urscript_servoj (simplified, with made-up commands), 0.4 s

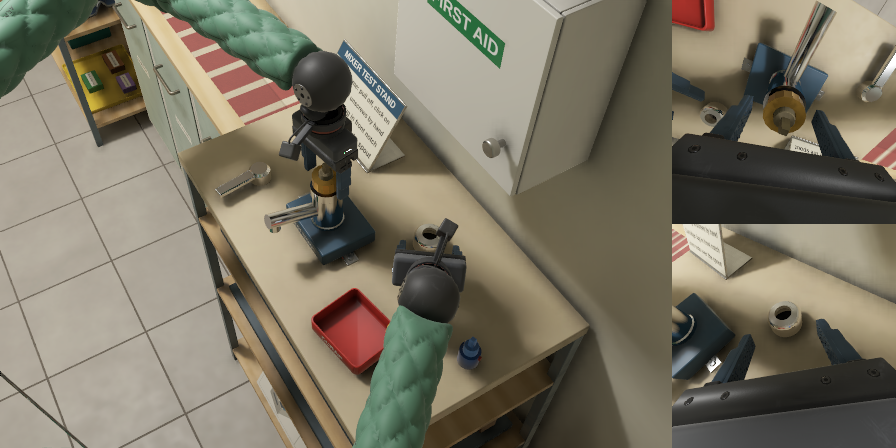R joints 75 27 -81 89 -90 38 -16, 902 119 61, 28 77 -57, 94 -34 0, 79. L joints 101 51 -97 108 97 -88 83, 753 248 144, 0 -1 -100, -46 89 -1, 76. Torso joints 606. Base. Camera 605 -571 1090, 12 60 -79, 98 -21 -1
right: servoj([1.3176, 0.4763, -1.4076, 1.5506, -1.5787, 0.6604, -0.2764])
right: rq_move(72)
left: servoj([1.7628, 0.8974, -1.6951, 1.8826, 1.6881, -1.5435, 1.4573])
left: rq_move(79)
set_torso([0.606])
set_base([0.000, 0.000, 0.0000])

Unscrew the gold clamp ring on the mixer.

right: servoj([1.3166, 0.4762, -1.4080, 1.5503, -1.5791, 0.6597, -0.2770])
left: servoj([1.7410, 0.8981, -1.6702, 1.8827, 1.6751, -1.5579, 0.5284])
set_base([0.000, 0.000, -0.0001])
